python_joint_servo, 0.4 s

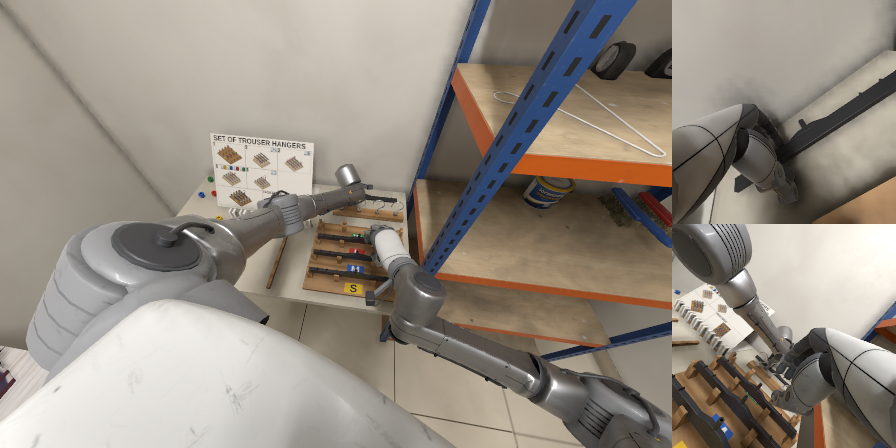R joints 41 23 -83 118 -18 -60 70, 469 151 1053, 35 35 -87, 62 61 50, 25, tips 15 30 134, 25 71 135, 7 71 135, -12 72 131. L joints 43 28 -44 44 21 -44 58, 794 393 853, 0 0 -100, -91 -41 0, 23, tips 15 -24 122, 17 -78 122, 7 -47 80, -11 -44 71. Torso joints 900. Base. Head 33 51. Camera 119 43 1593, 53 34 -78, 55 -84 0
right.servo_j([0.717, 0.403, -1.445, 2.062, -0.317, -1.045, 1.227])
right.gripper.move(0.025)
right.move_thumb(0.015, 0.030, 0.134)
right.move_index(0.025, 0.071, 0.135)
right.move_middle(0.007, 0.071, 0.135)
right.move_ring(-0.012, 0.072, 0.131)
left.servo_j([0.744, 0.496, -0.769, 0.761, 0.365, -0.772, 1.006])
left.gripper.move(0.023)
left.move_thumb(0.015, -0.024, 0.122)
left.move_index(0.017, -0.078, 0.122)
left.move_middle(0.007, -0.047, 0.080)
left.move_ring(-0.011, -0.044, 0.071)
torso.move(0.900)
base.move(0.000, 0.000, 0.000)
head.move(0.577, 0.888)

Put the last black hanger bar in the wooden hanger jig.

right.servo_j([0.718, 0.404, -1.445, 2.064, -0.318, -1.042, 1.225])
right.move_index(0.025, 0.072, 0.135)
left.servo_j([0.745, 0.492, -0.771, 0.752, 0.370, -0.770, 1.003])
left.gripper.move(0.011)
left.move_thumb(0.016, -0.034, 0.121)
left.move_index(0.018, -0.069, 0.121)
left.move_middle(0.007, -0.047, 0.074)
left.move_ring(-0.011, -0.044, 0.066)
